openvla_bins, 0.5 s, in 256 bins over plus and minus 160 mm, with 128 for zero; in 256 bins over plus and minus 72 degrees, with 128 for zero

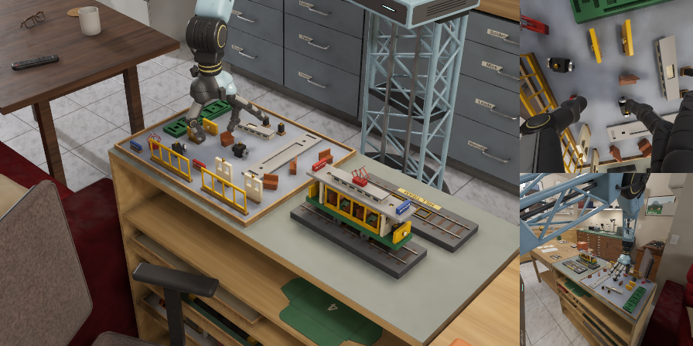R -117 -116 1938, 5 81 58, 86 -33 39, 66, tips 0 -46 176, 30 125 157, 0 43 178, -30 125 157. Camera 1957, -2 -82 -57

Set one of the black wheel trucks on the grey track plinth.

169 131 127 128 105 112 71 128 133 127 128 127 128 128 118 127 128 127 129
